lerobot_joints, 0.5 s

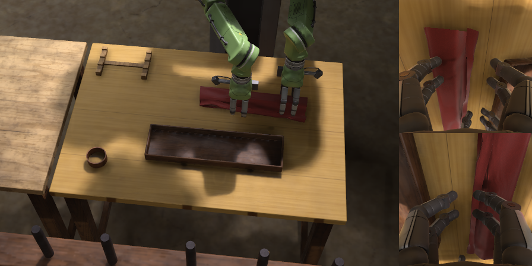R joints -28 10 29 54 142 114 -10, 495 23 50, 0 0 -100, -100 0 0, 25, tips 18 -20 146, 18 20 146, -18 20 146, -18 -20 147. L joints -3 -21 36 85 146 107 -31, 459 179 56, 21 -1 -98, 98 -1 21, 79, tips 18 48 147, 18 -47 147, -18 -47 146, -18 47 147. Torso joints 748. Base. Camera 1654 54 1589, -56 -8 -83, -13 99 -1
{"right_j1.pos": -28.1, "right_j2.pos": 9.9, "right_j3.pos": 29.0, "right_j4.pos": 54.5, "right_j5.pos": 142.0, "right_j6.pos": 114.4, "right_j7.pos": -9.8, "right_grip.pos": 20, "right_thumb_x.pos": 18.5, "right_thumb_y.pos": -20.2, "right_thumb_z.pos": 146.3, "right_index_x.pos": 18.4, "right_index_y.pos": 20.4, "right_index_z.pos": 146.4, "right_middle_x.pos": -18.4, "right_middle_y.pos": 19.6, "right_middle_z.pos": 146.4, "right_ring_x.pos": -18.4, "right_ring_y.pos": -19.7, "right_ring_z.pos": 146.5, "left_j1.pos": -3.1, "left_j2.pos": -20.8, "left_j3.pos": 35.5, "left_j4.pos": 85.4, "left_j5.pos": 146.0, "left_j6.pos": 106.7, "left_j7.pos": -31.3, "left_grip.pos": 62, "left_thumb_x.pos": 18.2, "left_thumb_y.pos": 47.5, "left_thumb_z.pos": 146.6, "left_index_x.pos": 18.4, "left_index_y.pos": -47.1, "left_index_z.pos": 146.9, "left_middle_x.pos": -18.4, "left_middle_y.pos": -46.7, "left_middle_z.pos": 146.3, "left_ring_x.pos": -18.4, "left_ring_y.pos": 47.4, "left_ring_z.pos": 146.5, "t1.pos": 748.4, "forward.pos": 0.0, "left.pos": 0.0, "turn_left.pos": 0.0}

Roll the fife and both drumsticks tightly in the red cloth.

{"right_j1.pos": -35.4, "right_j2.pos": 14.6, "right_j3.pos": 25.0, "right_j4.pos": 51.6, "right_j5.pos": 143.8, "right_j6.pos": 111.2, "right_j7.pos": -0.9, "right_grip.pos": 19, "right_thumb_x.pos": 18.5, "right_thumb_y.pos": -19.9, "right_thumb_z.pos": 147.1, "right_index_x.pos": 18.4, "right_index_y.pos": 20.5, "right_index_z.pos": 146.4, "right_middle_x.pos": -18.4, "right_middle_y.pos": 19.7, "right_middle_z.pos": 146.3, "right_ring_x.pos": -18.4, "right_ring_y.pos": -20.4, "right_ring_z.pos": 146.9, "left_j1.pos": 1.9, "left_j2.pos": -22.7, "left_j3.pos": 33.3, "left_j4.pos": 87.4, "left_j5.pos": 150.2, "left_j6.pos": 99.6, "left_j7.pos": -32.7, "left_grip.pos": 62, "left_thumb_x.pos": 18.2, "left_thumb_y.pos": 47.7, "left_thumb_z.pos": 146.4, "left_index_x.pos": 18.4, "left_index_y.pos": -47.0, "left_index_z.pos": 146.9, "left_middle_x.pos": -18.4, "left_middle_y.pos": -46.2, "left_middle_z.pos": 146.3, "left_ring_x.pos": -18.4, "left_ring_y.pos": 48.2, "left_ring_z.pos": 146.4, "t1.pos": 748.5, "forward.pos": 0.0, "left.pos": 0.0, "turn_left.pos": 0.0}
